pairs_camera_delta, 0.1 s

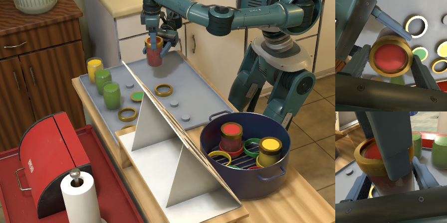R -54 -232 1975, -40 71 -58, -91 -22 35, 65. L -51 -273 1953, 5 81 59, -4 59 -81, 70. Base. Camera 1141, -5 -80 -60

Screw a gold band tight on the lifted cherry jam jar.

R: position x=+1 y=-2 z=-2 rotation rx=-1.2 ry=-9.1 rz=-7.8 grip=-10 | L: position x=+1 y=+1 z=+2 rotation rx=+1.4 ry=+23.6 rz=+17.7 grip=-12
